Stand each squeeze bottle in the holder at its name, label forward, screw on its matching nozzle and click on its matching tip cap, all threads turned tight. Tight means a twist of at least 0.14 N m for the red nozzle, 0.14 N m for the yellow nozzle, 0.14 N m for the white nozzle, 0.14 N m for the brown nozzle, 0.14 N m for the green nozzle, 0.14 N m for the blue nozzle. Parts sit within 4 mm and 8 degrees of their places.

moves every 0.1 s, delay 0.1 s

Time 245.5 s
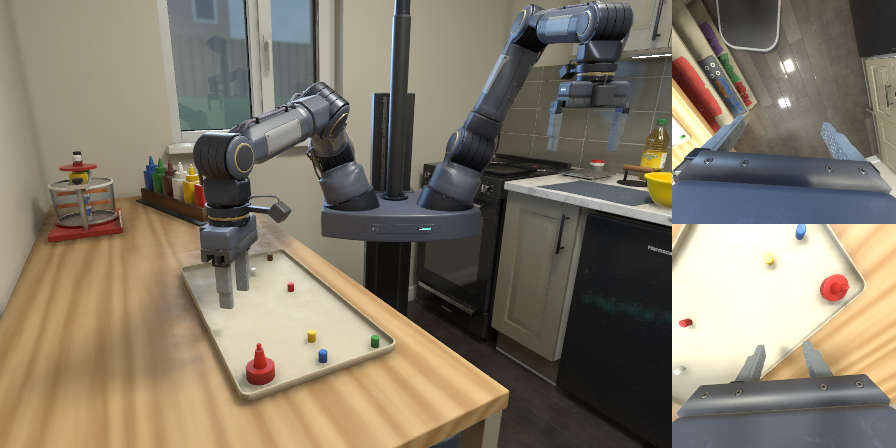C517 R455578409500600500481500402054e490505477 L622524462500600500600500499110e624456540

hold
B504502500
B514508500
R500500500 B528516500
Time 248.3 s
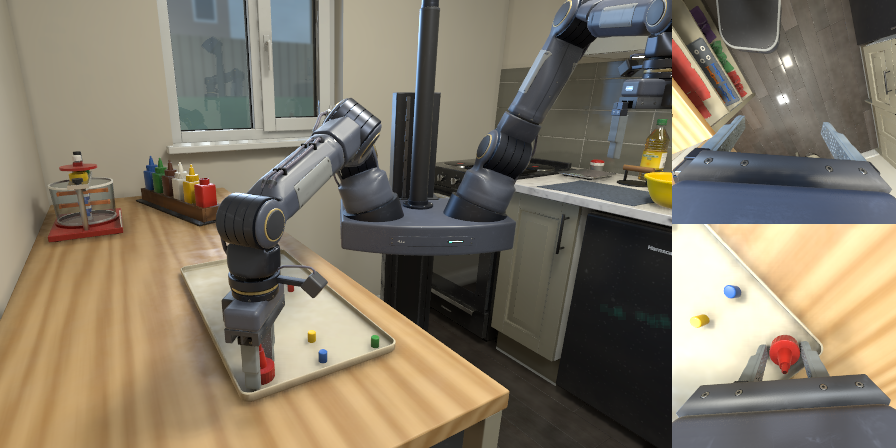C517 R469595383500600500481500402048e504512449 L635524436500600500600500499110e638456514

R500499501499500500483
hold
hold
hold
hold
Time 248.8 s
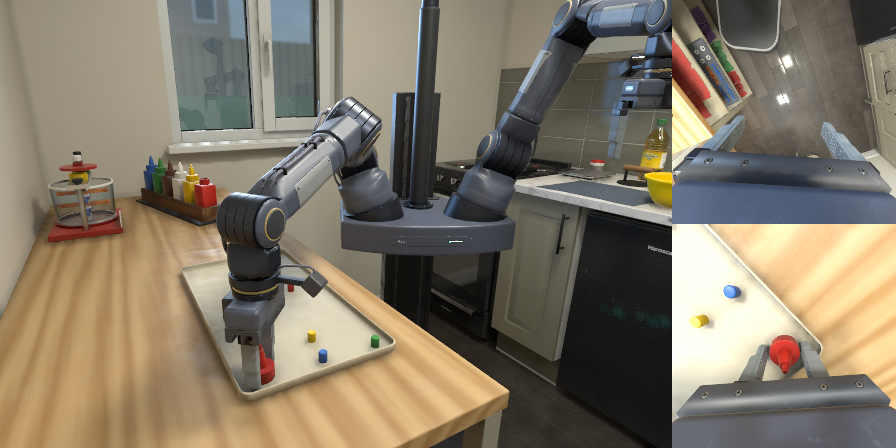C517 R469595383500600499481499402048e504512449 L635524436500600500600500499110e638456514

hold
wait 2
R499493502
R496486505500498500500
R486478515500494500500
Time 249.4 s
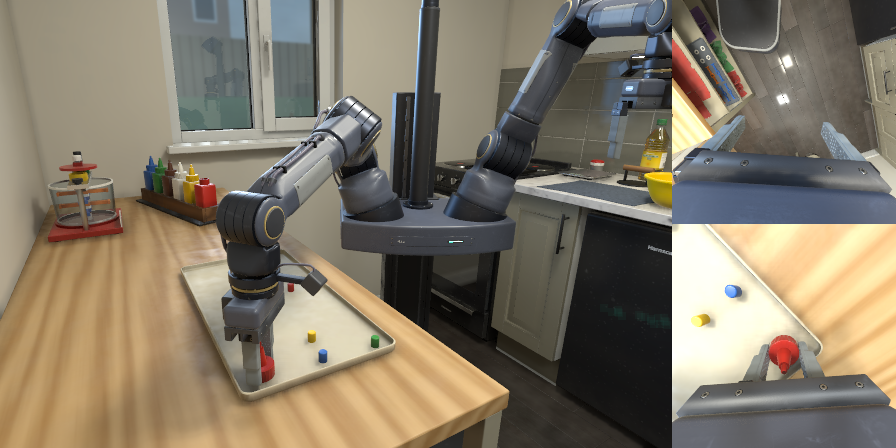C517 R468594383500600499481499402040e504512449 L635524436500600500600500499110e638456514

R474475526500490500500
R462477537500486500500
R454482544501482500500e483471514
R450486549501480500500e479474515
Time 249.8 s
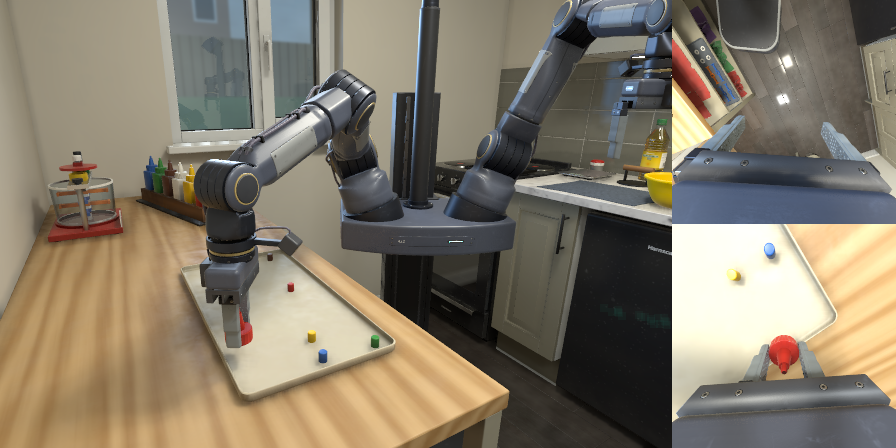C517 R459586392500600499494499400040e501500453 L635524436500600500600500499110e638456514

R449486550501480500500e475476517
R451487551500480500500e473476519
R453487551500480500500e473479520
R455487552500479500500
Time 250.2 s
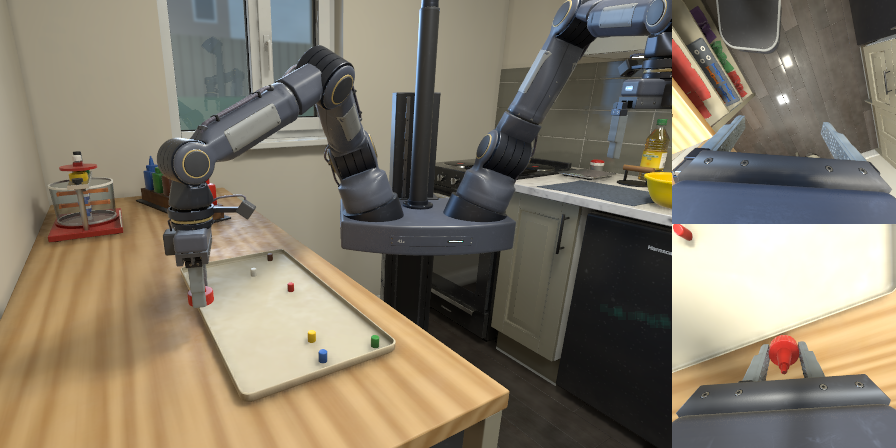C517 R439580412500600500522500402040e492489461 L635524436500600500600500499110e638456514

R456486555501479500500
R460486556501479500500
R461486558500479500500
R463486560500478500500
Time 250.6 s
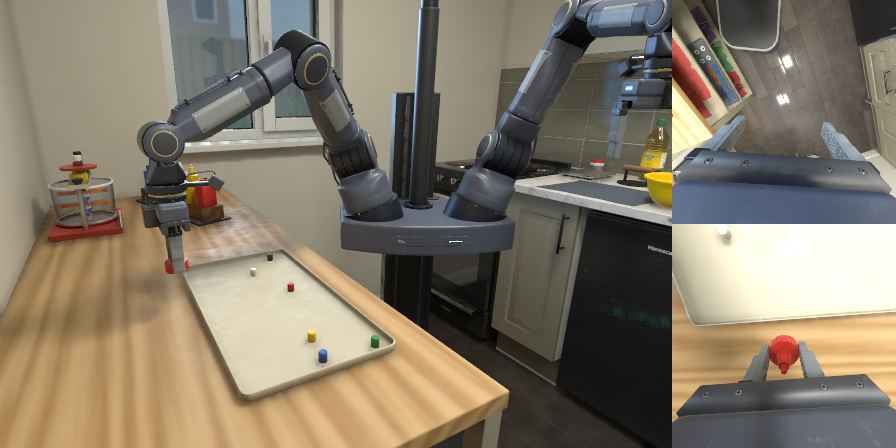C517 R420575437501600500552500415040e481481471 L635524436500600500600500499110e638456514

R465485561500478500500
R468486560500478500500e482487529
R469485562500478501500
R472486563500479501500
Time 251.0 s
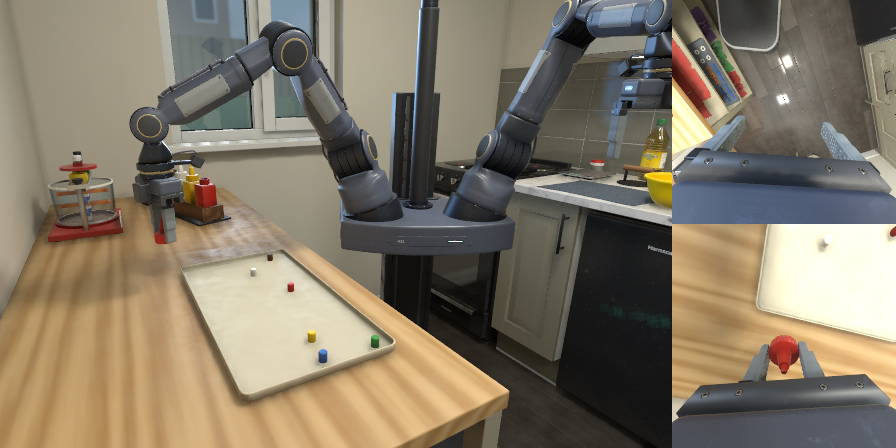C517 R406569462501600500576499435040e471474485 L635524436500600500600500499110e638456514

R474485566500478500500
R479486565501478500500
R481485567501478500500
R483486567500479500500
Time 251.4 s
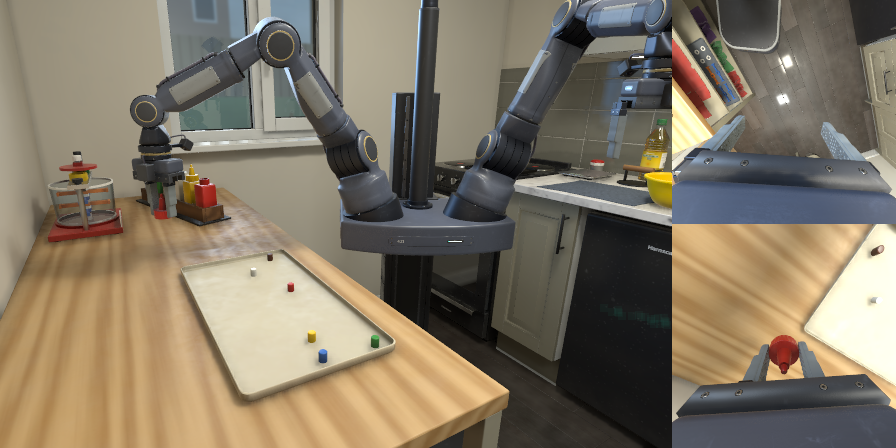C517 R397564486500600500590500457040e465469498 L635524436500600500600500499110e638456514

R484485569500478500500
R486486567500478500500e492498521
R488486569500478500500e491499519
R491486569500479501500e491501519
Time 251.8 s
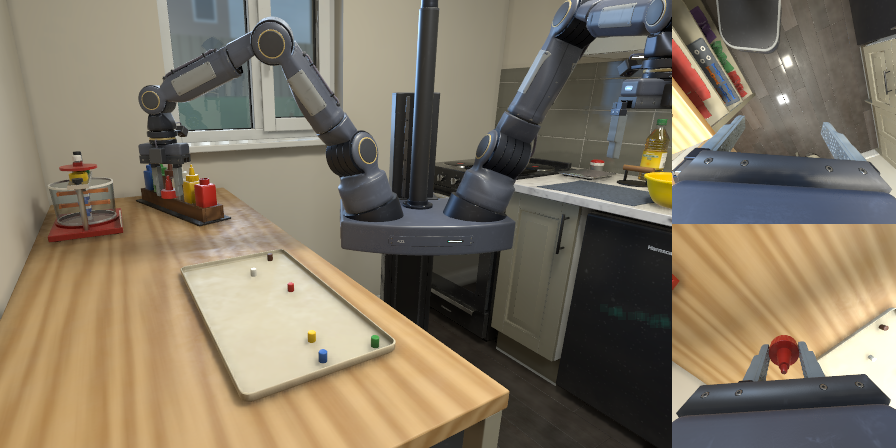C517 R390558517501600500600499491040e462467509 L635524436500600500600500499110e638456514

R494486570500479501500
R497486570500479500500
R499486570500479500500
R502487570500480500500
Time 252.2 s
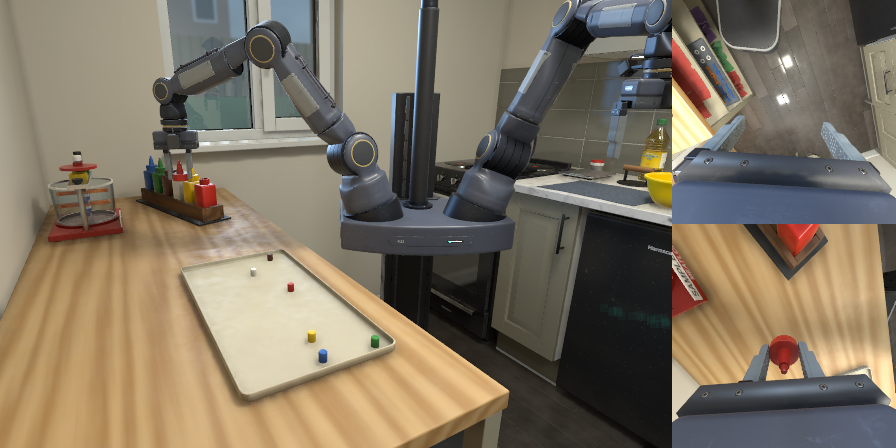C517 R389552545500600500598500520040e458468518 L635524436500600500600500499110e638456513

R503488569500480500500
R503489565501481500500
R503490559501483500500
R503493550500486501500
